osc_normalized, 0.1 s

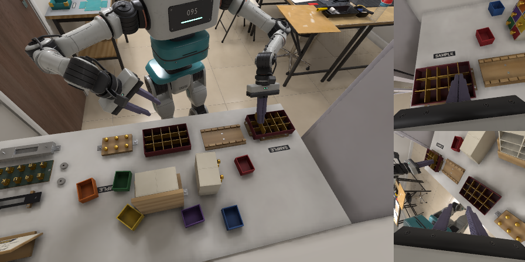R 399 -308 222, -5 57 -82, 8 -82 -57, 44. L 569 126 58, 51 -18 -84, -33 -94 0, 1. Base. Camera 852 -423 744, -46 32 -83, 52 85 5

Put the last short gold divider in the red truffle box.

[0.000, 0.000, 0.000, 0.000, 0.000, 0.000, 0.32, 0.000, 0.000, -0.015, 0.000, 0.000, 0.000, 1.00, 0.000, 0.000, 0.000]
